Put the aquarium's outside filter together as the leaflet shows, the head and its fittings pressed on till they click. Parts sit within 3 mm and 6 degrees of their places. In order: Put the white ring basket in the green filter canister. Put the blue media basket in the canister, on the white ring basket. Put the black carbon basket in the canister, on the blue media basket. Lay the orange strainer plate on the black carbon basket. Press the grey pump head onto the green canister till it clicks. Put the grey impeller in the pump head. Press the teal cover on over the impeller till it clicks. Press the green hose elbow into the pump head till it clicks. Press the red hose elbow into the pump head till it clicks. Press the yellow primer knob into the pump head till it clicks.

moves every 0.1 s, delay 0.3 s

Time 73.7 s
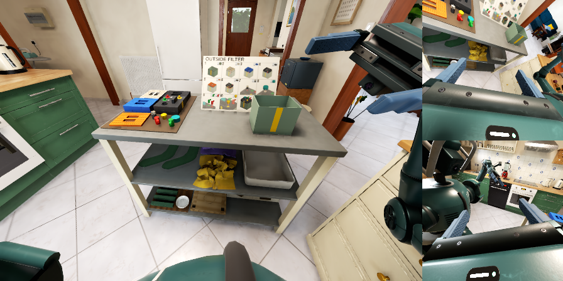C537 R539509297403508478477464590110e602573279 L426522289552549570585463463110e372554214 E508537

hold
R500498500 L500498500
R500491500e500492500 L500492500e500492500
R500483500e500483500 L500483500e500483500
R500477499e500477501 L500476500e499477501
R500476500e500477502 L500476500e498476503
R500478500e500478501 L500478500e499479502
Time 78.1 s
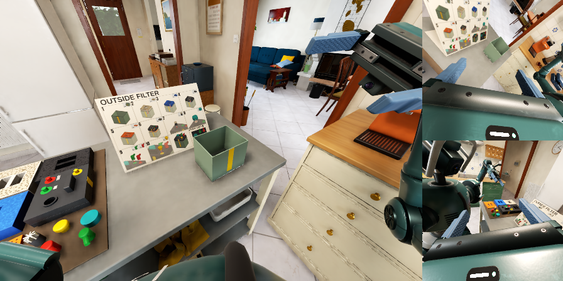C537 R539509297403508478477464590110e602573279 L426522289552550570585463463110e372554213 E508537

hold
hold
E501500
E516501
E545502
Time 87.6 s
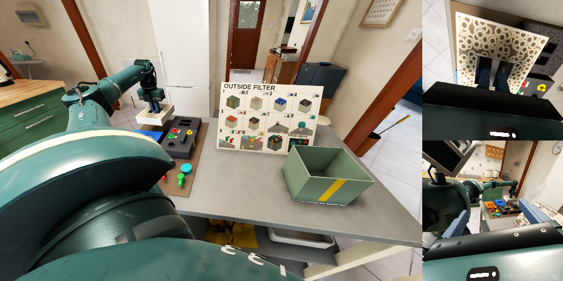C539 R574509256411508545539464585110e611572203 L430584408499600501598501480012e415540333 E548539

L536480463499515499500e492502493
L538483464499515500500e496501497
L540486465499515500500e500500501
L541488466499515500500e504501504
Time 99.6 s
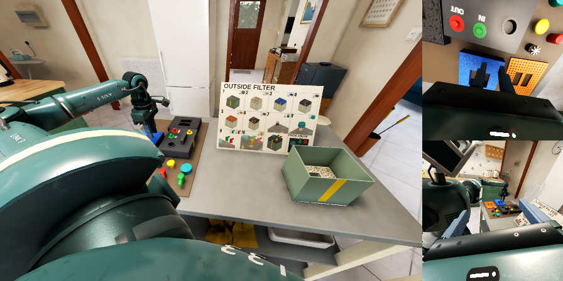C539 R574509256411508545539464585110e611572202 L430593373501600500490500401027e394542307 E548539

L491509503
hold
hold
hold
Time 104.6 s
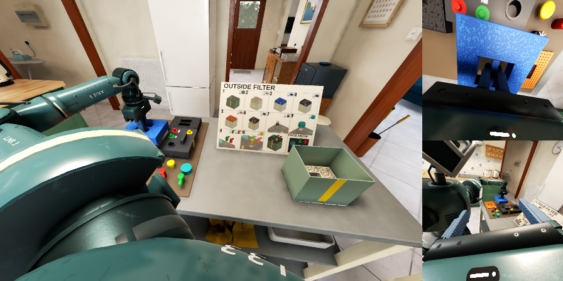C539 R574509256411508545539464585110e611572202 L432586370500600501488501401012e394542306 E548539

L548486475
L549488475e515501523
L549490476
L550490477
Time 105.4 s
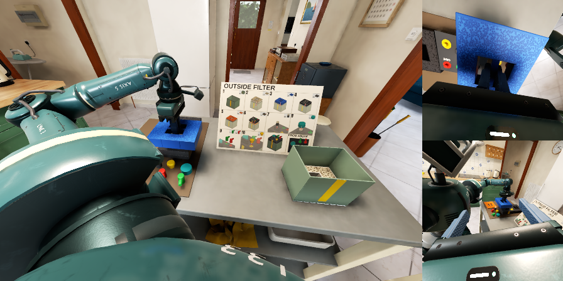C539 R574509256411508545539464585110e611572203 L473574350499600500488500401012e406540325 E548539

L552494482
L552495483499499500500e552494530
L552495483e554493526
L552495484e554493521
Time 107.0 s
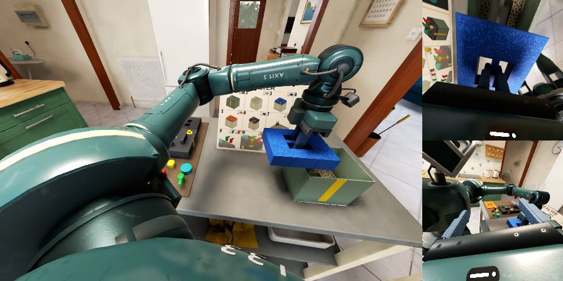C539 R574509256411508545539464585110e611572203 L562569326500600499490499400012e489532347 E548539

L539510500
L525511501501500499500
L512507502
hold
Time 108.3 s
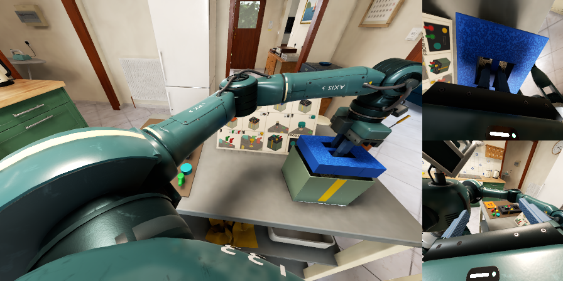C539 R574509256411508545539464585110e611572202 L589575325500600500490500400012e515533332 E548539

L500505500
L500505500
L500505500
hold
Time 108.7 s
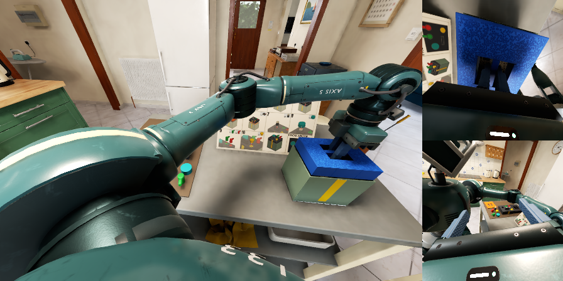C539 R574509256411508545539464585110e611572203 L589577325500600500491500400012e515534332 E548539

hold
hold
L500508500
L500517500
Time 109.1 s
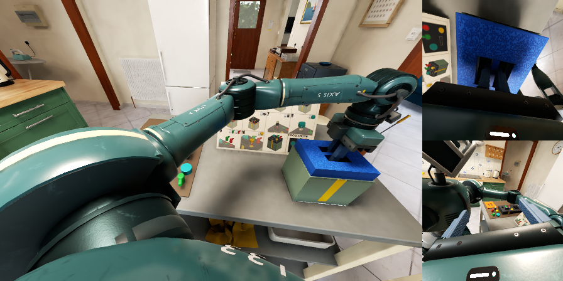C539 R574509256411508545539464585110e611572202 L589579325500600500490500400012e515535333 E548539

L500524500
L500526499
L500527499
L500526500
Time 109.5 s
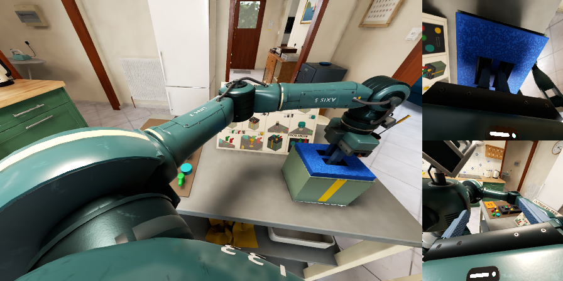C539 R574509256411508545539464585110e611572202 L589585325500600500490500400012e515538333 E548539

L500523500499500500500
L500518500
L500513500
L500510500
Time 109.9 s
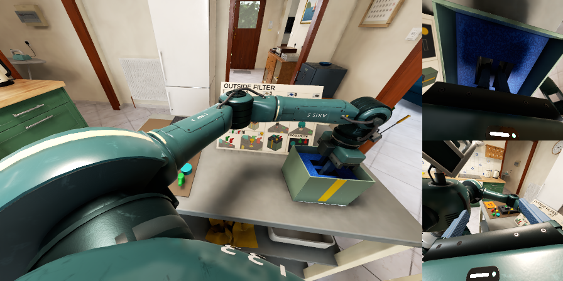C539 R574509256411508545539464585110e611572203 L589595325500600500490500400012e514542333 E548539

hold
hold
L500502500
hold
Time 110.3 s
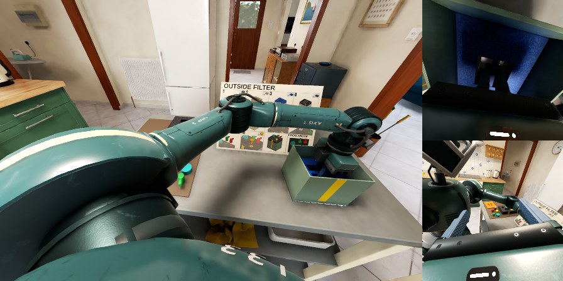C539 R574508256411508545539464585110e611572203 L589601325500600500490500400012e514545333 E548539

L500500500500500500500
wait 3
L500500500500500500516
hold
hold
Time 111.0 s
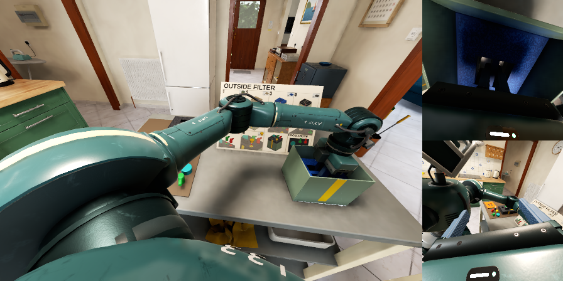C539 R574509256411508545539464585110e611572203 L589601325500600500491500400012e514545333 E548539

hold
hold
L500492500
L500481500
L500466500
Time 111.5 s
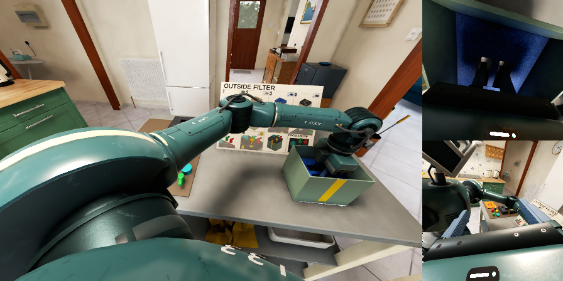C539 R574509256411508545539464585110e611572203 L589601325500600500491500400028e514545333 E548539

L499455500
L496453500
L491458499
L477468499
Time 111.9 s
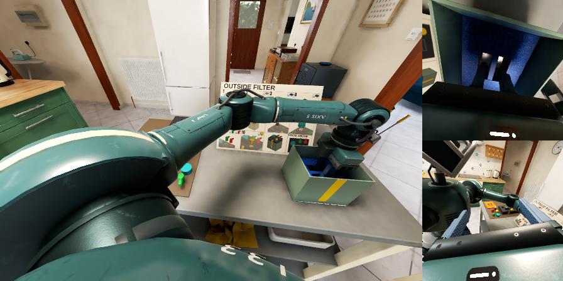C539 R574509256411508545539464585110e611572203 L589590325500600500491500400028e514539333 E548539

L461477499
L450486500
L446492502
L445497505
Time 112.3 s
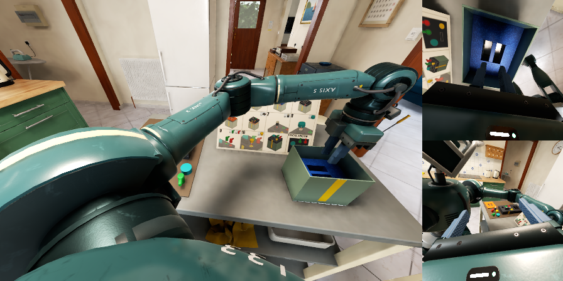C539 R574509256411507545539464585110e611572203 L582574324501600500490500400028e507532339 E548539

L446500508
L446502511
L447504513
L447505515
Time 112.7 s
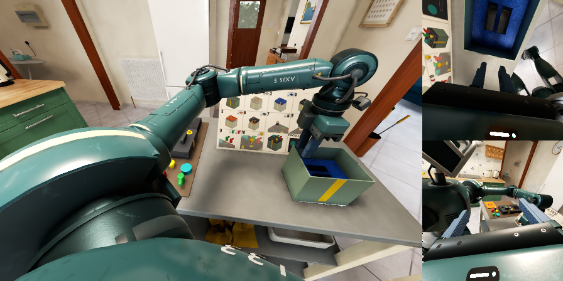C539 R574509256411507545539464585110e611572203 L562570325501600501491501400028e492533346 E548539

L448506518
L450507521
L451508523499501501500
L453508525
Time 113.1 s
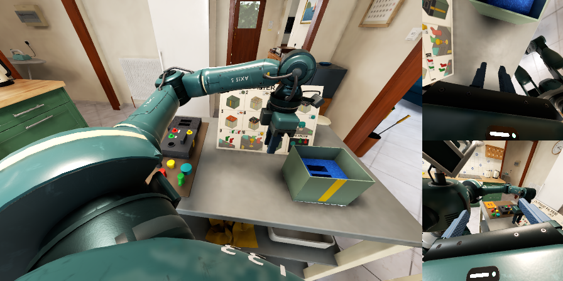C539 R574509256411507545539464585110e611572203 L537572331501600500491501400028e464536351 E548539

L455508527
L456509530
L457509532
L459510534
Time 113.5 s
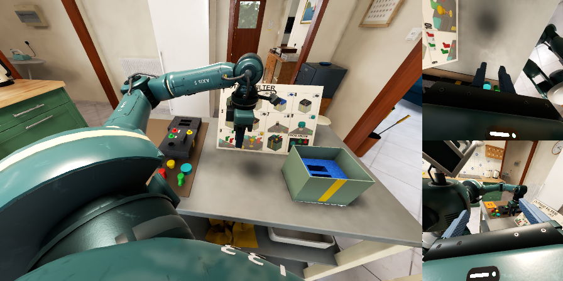C539 R574509256411507545539464585110e611572203 L516575341501600499490500401028e441539348 E548539

L461510536
L463511538
L465511540501500500500
L467511541
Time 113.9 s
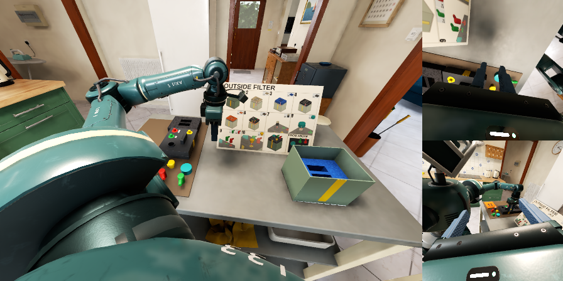C539 R574509256411508545539464585110e611572203 L497579355500600499490499401028e424540340 E548539

L469511542
L471512544
L474513546
L476514547
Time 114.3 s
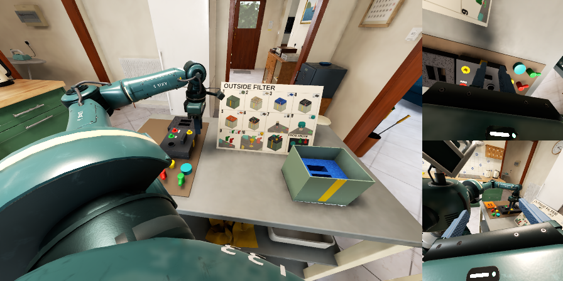C539 R574509256411508545539464585110e611572203 L482584372500600499490500401028e417540336 E548539

L478515548501501500500
L481516548
L485517547e524502516
L490517537e523501515
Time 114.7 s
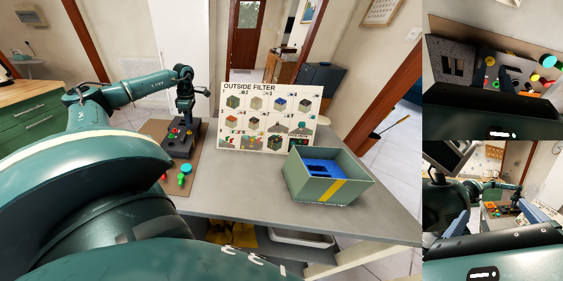C539 R574509256411508545540464585110e611572203 L470589392500600499490499401028e420541338 E548539

L495516525
L499510513
L500504505
hold
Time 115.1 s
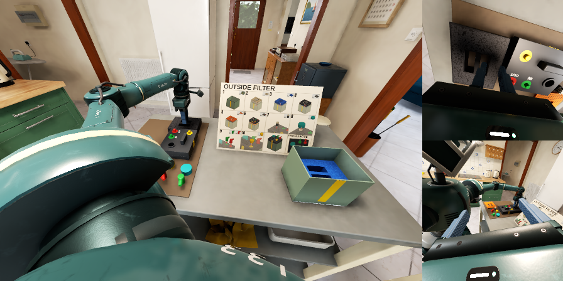C539 R574509256411508545540464585110e611573202 L463597409500600499489499401028e430543343 E548539

hold
hold
hold
hold
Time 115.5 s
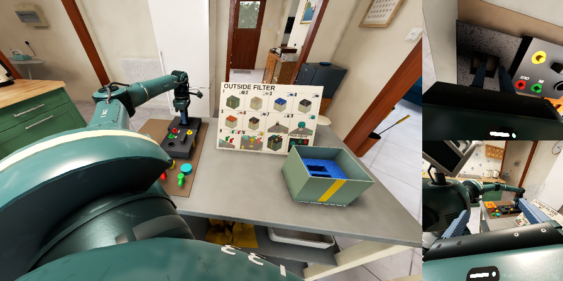C539 R574509256411508545539464585110e611572202 L463599411500600500489500401028e431543344 E548539

L502499500
hold
L501500500
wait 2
L497501505
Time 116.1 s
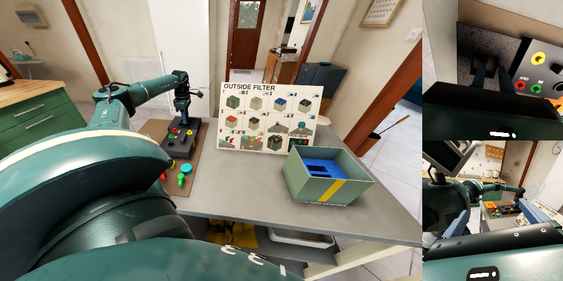C539 R574509256411508545539464585110e611572202 L464599411500600500489500401028e431543344 E548539

L495502510
L495502512500501500500
L495502511
hold
L499501502
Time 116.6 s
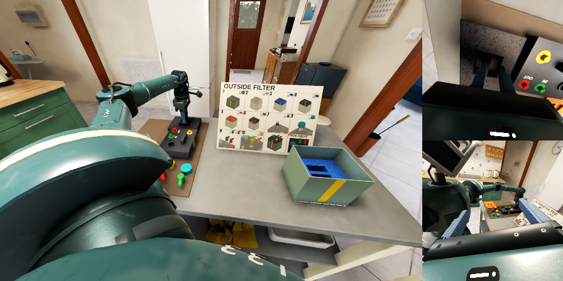C539 R574509256411508545539464585110e611572202 L462599414500600500488500401028e434543345 E548539

hold
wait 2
L500502500
L500504500
L500506500
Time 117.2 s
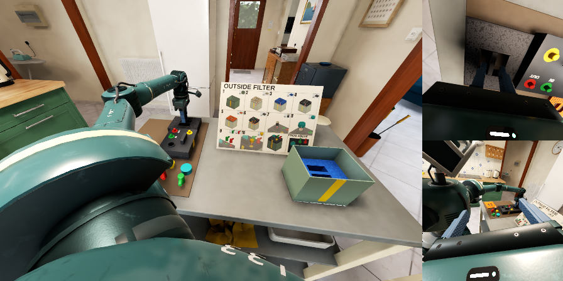C539 R574509256411508545539464585110e611572202 L461600416500600500488500401028e435544346 E548539

L500506500
L500506500500500501500
L500506500
L500506500
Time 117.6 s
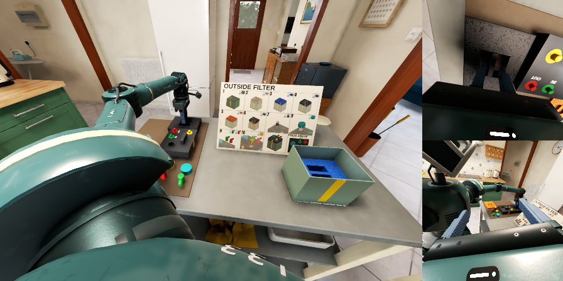C539 R574509256411508545539464585110e611572202 L461602416500600500488500401028e435544346 E548539

L500506500
L500506500
L500506500
L499505500
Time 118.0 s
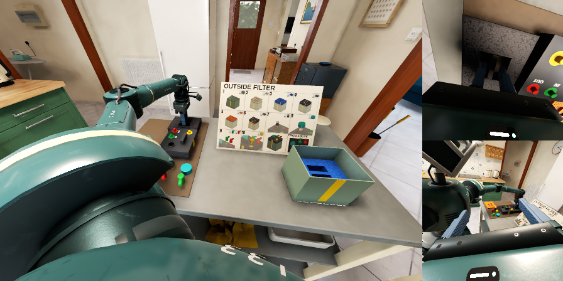C539 R574509256411508545539464585110e611572202 L461604416499600500488500401028e436545346 E548539

L499505500
L500506500
L500506500
L500506500
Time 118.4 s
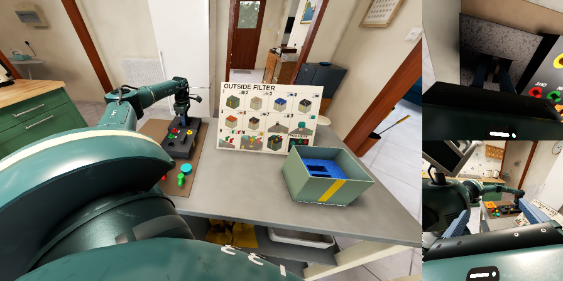C539 R574509256411508545539464585110e611572202 L461607416499600500488500401028e436546346 E548539

L500505500
hold
hold
L500500500500500500473
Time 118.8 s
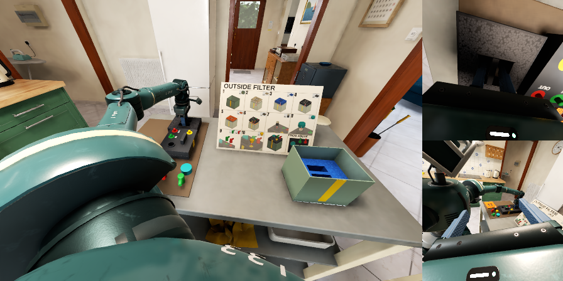C539 R574509256411508545539464585110e611572202 L461609416499600500488500401028e436546346 E548539

hold
hold
hold
hold
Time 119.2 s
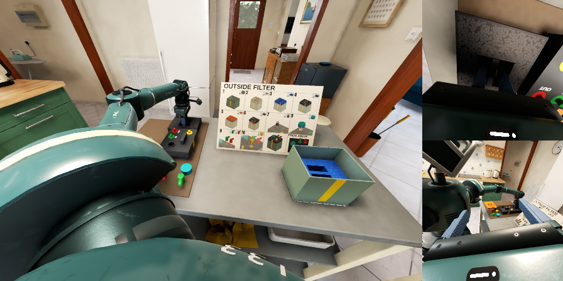C539 R574509256411508545539464585110e611572202 L461609416499600500488500401019e436546346 E548539

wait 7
L500489499
L500475499
L501459499
L504448498
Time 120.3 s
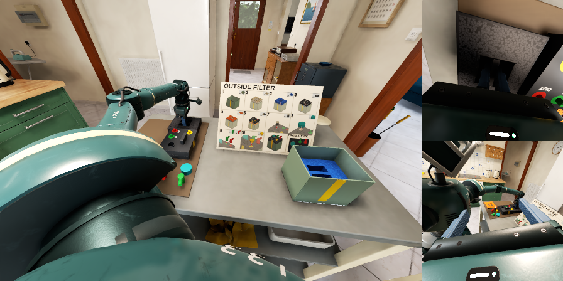C539 R574509256411508545539464585110e611572202 L461609416499600500488500401012e436546346 E548539

L507445495
L510445493
L513447491
L516448489
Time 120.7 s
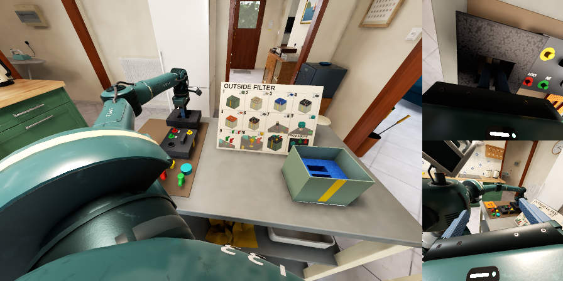C539 R574509256411508545539464585110e611572202 L462594415499600500488500401012e435543346 E548539

L518449486
L520451485
L522454484e511479501
L525456482e509471498
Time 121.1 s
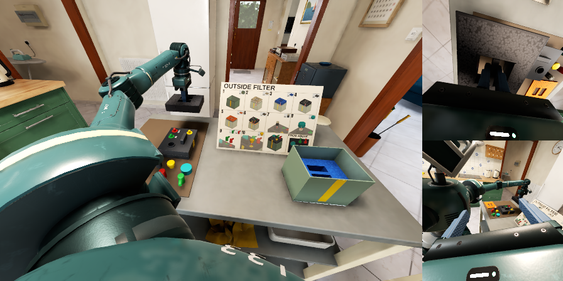C539 R574509256411508545539464585110e611572202 L467572412500600500488500401012e437537346 E548539

L528458480e508465495
L529459478e509464493
L531461476e511464492
L533464475500499500500e514467492
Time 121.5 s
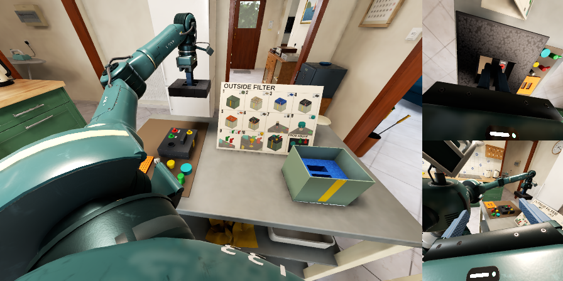C539 R574509256411508545539464585110e611572202 L478550404500600500488500401012e442524346 E548539

L536467474e517470492
L537471473e519473492
L539475471e521477492
L541477470500500500500e523480492
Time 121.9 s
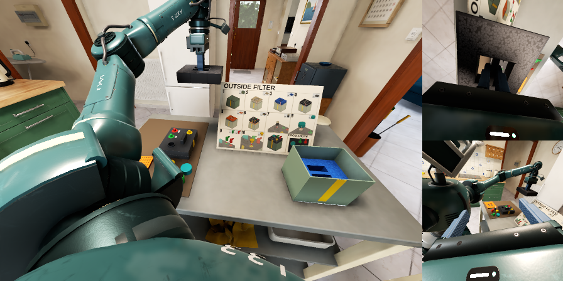C539 R574509256411508545539464585110e611572202 L492534394500600500489500401012e448510343 E548539

L542481469e524483493
L543485469e525485493
L543491469
L543494468500499500500
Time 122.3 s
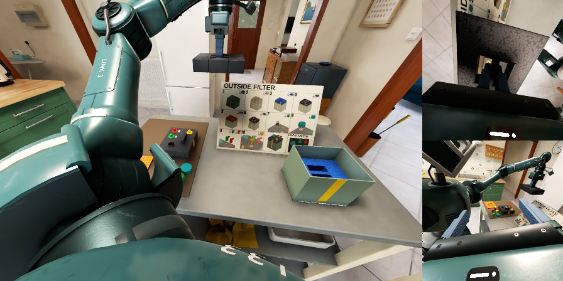C539 R574508256411508545539464585110e611572202 L509523381499600500489500401012e458501340 E548539

L544499468
L544502468
L543507468
L543510468
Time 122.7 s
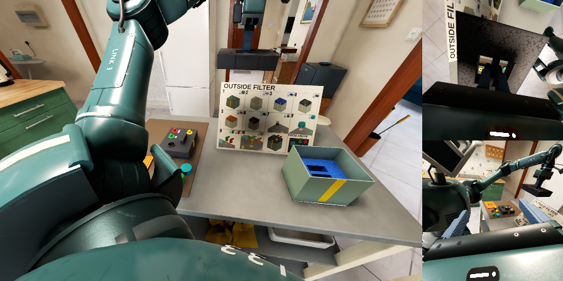C539 R574509256411508545539464585110e611572202 L526520370499600500490500401012e466497338 E548539

L542514469e529498491
L541517470e529499490
L540521471e529502492
L539524471e529505492
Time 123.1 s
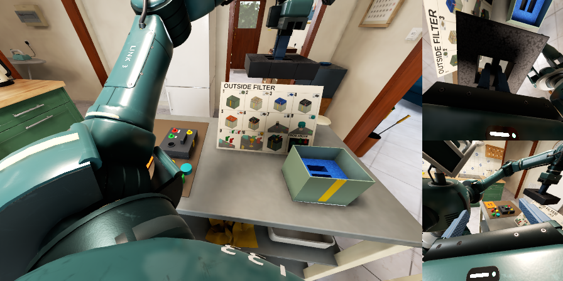C539 R574509256411508545539464585110e611572202 L547523354499600500490500401012e482495334 E548539

L537528472499499500500e528508492
L535531474
L533534476
L531536477
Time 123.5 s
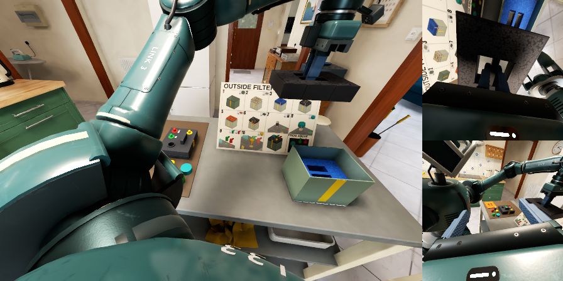C539 R574509256411508545539464585110e611572202 L564533342499600500490500401012e495497331 E548539

L529539479
L526542481
L522545484
L517546487
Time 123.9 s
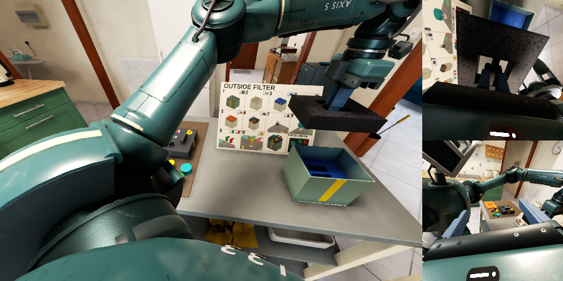C539 R574509256411508545539464585110e611572202 L579549332499600500491500400012e507504328 E548539

L510538491
L505528496
L502514499e502504500
Le500499499
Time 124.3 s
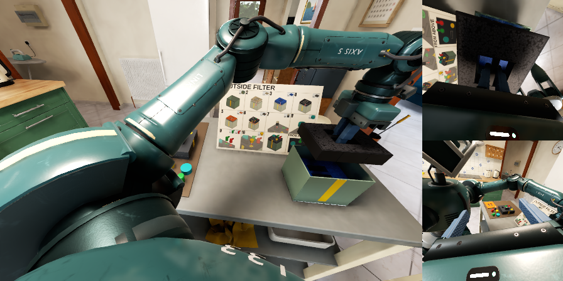C539 R574509256411508545539464585110e611572202 L588568325499600500491500400012e514512327 E548539

hold
hold
hold
L499501500
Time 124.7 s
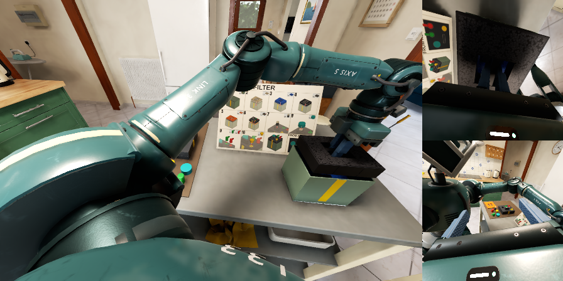C539 R574509256411508545539464585110e611572202 L589574325499600500491500400012e514514327 E548539

L499504500
L499505500500500499500
L500505500
L500504500
L500505499
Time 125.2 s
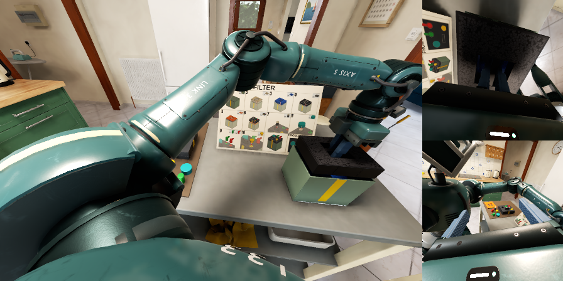C539 R574509256411508545539464585110e611572202 L588575325499600500491500400012e514514327 E548539

L500505500
L500504500
hold
hold
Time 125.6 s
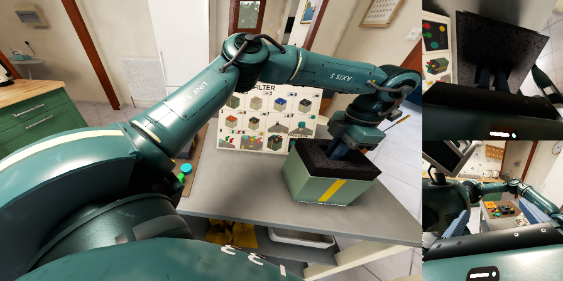C539 R574509256411508545539464585110e611572202 L588577325500600500491500400012e514515328 E548539

L500506500
L499514500
L499520500
L500521500
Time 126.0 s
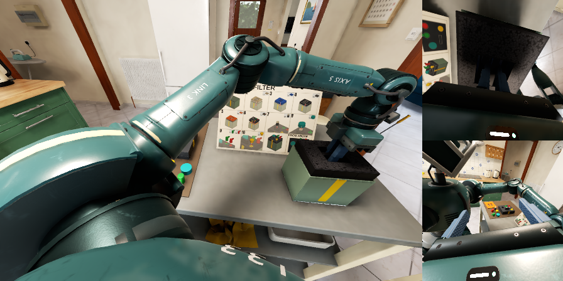C539 R574509256411508545539464585110e611572202 L588579325500600500491500400012e514516328 E548539

L500518500
L499513499
L499509500
L499507500
